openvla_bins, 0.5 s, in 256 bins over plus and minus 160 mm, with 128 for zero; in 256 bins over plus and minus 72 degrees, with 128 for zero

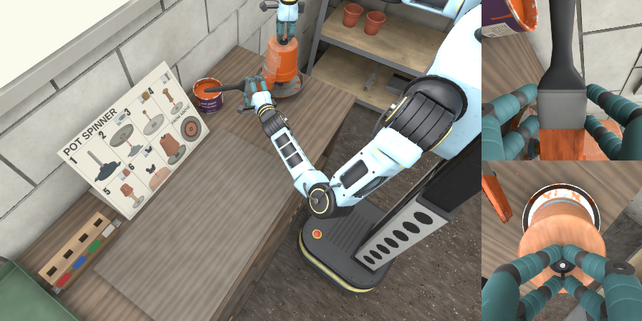R 152 -435 1097, 1 52 85, -2 -85 52, 0, tips 19 -6 130, 19 8 131, -19 8 130, -19 -6 130. L 36 -265 1117, -33 -73 60, 10 -66 -74, 44, tips 19 30 131, 19 -30 131, -19 -30 130, -19 30 131. Base. Camera 935, -1 -53 -85

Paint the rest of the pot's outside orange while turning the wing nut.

128 128 128 128 128 128 0 128 128 128 128 128 128 128 127 127 128 128 128 142 109 145 132 134 124 67 128 128 128 128 128 128 128 128 128 128 128 128 128 128 128
